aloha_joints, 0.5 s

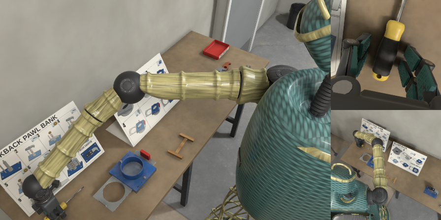R joints 91 -2 49 55 -63 -58 -12, 887 114 872, 0 0 -100, -87 49 0, 62. Torso joints 814. Base. Camera 377 542 2028, 8 -67 -74, -99 -12 0
[1.583, -0.032, 0.856, 0.961, -1.096, -1.016, -0.210, 0.55, 0.814, 0.000, 0.000, 0.000]

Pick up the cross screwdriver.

[1.584, -0.034, 0.855, 0.960, -1.094, -1.014, -0.210, 0.18, 0.813, 0.000, 0.000, 0.000]
